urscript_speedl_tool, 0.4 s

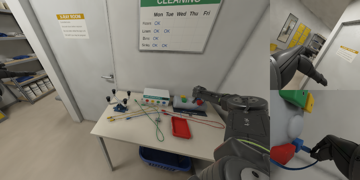R 563 443 626, 87 47 16, -18 0 98, 0, tips 13 35 104, 18 41 105, 6 36 60, -8 34 53, -18 33 49. L -401 110 293, 2 18 98, 97 23 -6, 81, tips 13 10 103, 18 -89 104, 3 -89 105, -11 -90 102, -24 -88 86. Base. Head -28 33. Camera 604, 0 55 84, 100 0 0

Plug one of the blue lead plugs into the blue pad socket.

speedl(in_tool([0.016, -0.002, 0.011, 0.00, 0.00, 0.00]), a=5) # right
rq_move(255) # right
set_thumb([0.003, 0.023, -0.013]) # right
set_index([0.006, -0.023, -0.015]) # right
set_middle([0.000, 0.000, -0.011]) # right
set_ring([0.000, 0.000, -0.003]) # right
set_little([0.000, 0.000, -0.007]) # right
speedl(in_tool([0.000, -0.001, -0.001, 0.00, 0.00, 0.00]), a=5) # left
rq_move(0) # left
set_thumb([0.000, 0.000, 0.000]) # left
set_index([0.000, 0.000, 0.000]) # left
set_middle([0.000, 0.000, 0.000]) # left
set_ring([0.000, 0.000, 0.000]) # left
set_little([0.000, 0.000, 0.000]) # left
set_base([0.000, 0.000, 0.000])
set_head([0.00, 0.00])
